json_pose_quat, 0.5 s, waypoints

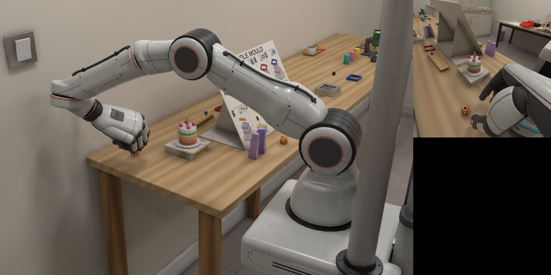R 705 -128 65, 21 -43 -88, -89 -45 1, 24, tips 21 35 176, 22 98 178, 9 62 106, -14 57 94, -31 56 85. Base. Camera -162 971 744, 43 -79 -43, -88 -48 0
{"arm": {"position": [0.705, -0.128, 0.065], "rotation": [0.133, 0.826, -0.506, 0.208], "gripper": 0.024, "thumb": [0.021, 0.035, 0.176], "index": [0.022, 0.098, 0.178], "middle": [0.009, 0.062, 0.106], "ring": [-0.014, 0.057, 0.094], "little": [-0.031, 0.056, 0.085]}, "base": [0.000, 0.000, 0.000]}

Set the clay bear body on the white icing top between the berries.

{"arm": {"position": [0.701, -0.116, 0.052], "rotation": [0.134, 0.815, -0.526, 0.202], "gripper": 0.023, "index": [0.021, 0.098, 0.178], "little": [-0.030, 0.056, 0.085]}, "base": [0.000, -0.001, 0.000]}
